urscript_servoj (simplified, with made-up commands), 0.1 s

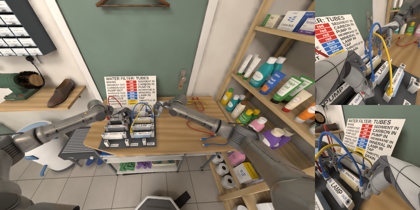R joints 49 29 -58 92 55 -46 50, 660 59 949, -25 48 -84, 90 44 -2, 11, tips 17 32 122, 18 70 123, 7 47 79, -11 44 70. L joints 30 63 -45 113 73 -42 31, 580 225 950, -21 -44 -87, -91 41 2, 21, tips 16 -25 122, 17 -78 124, 7 -47 81, -11 -43 72. Torso joints 831. Base. Head 3 43. Camera 139 7 1534, 72 4 -69, 6 -100 0
right: servoj([0.8620, 0.5043, -1.0207, 1.6082, 0.9592, -0.7947, 0.8714])
right: rq_move(229)
right: set_thumb([0.017, 0.032, 0.122])
right: set_index([0.018, 0.070, 0.123])
right: set_middle([0.007, 0.047, 0.079])
right: set_ring([-0.011, 0.044, 0.070])
left: servoj([0.5157, 1.0967, -0.7900, 1.9755, 1.2748, -0.7250, 0.5339])
left: rq_move(204)
left: set_thumb([0.016, -0.025, 0.122])
left: set_index([0.017, -0.078, 0.124])
left: set_middle([0.007, -0.047, 0.081])
left: set_ring([-0.011, -0.043, 0.072])
set_torso([0.831])
set_base([0.000, 0.000, 0.0000])
set_head([0.0609, 0.7540])

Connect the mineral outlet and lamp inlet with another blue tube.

right: servoj([0.8845, 0.6110, -1.0029, 1.6752, 1.0137, -0.8429, 0.8267])
right: set_ring([-0.011, 0.044, 0.071])
left: servoj([0.5724, 1.1743, -0.7369, 2.0181, 1.3849, -0.7784, 0.5426])
left: set_index([0.016, -0.077, 0.124])
left: set_middle([0.007, -0.047, 0.080])
